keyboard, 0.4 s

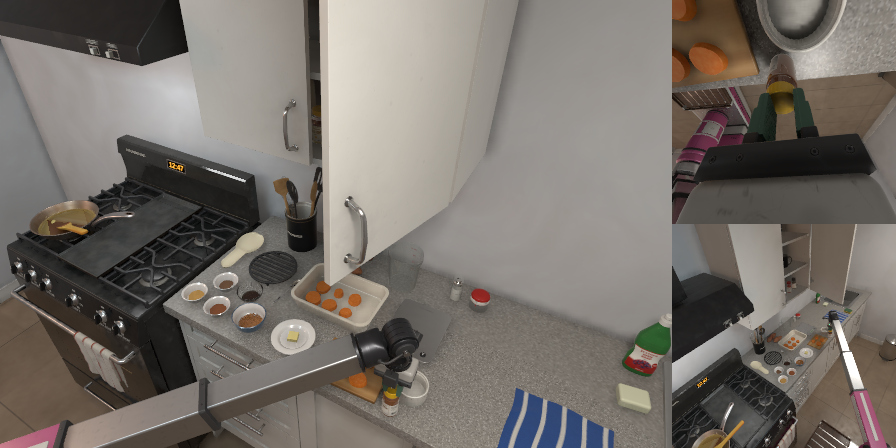R 148 982 666, 0 100 0, 90 0 -44, 24. Camera 1098, 0 58 81, 100 0 0

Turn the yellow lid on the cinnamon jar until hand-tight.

> r5 x1
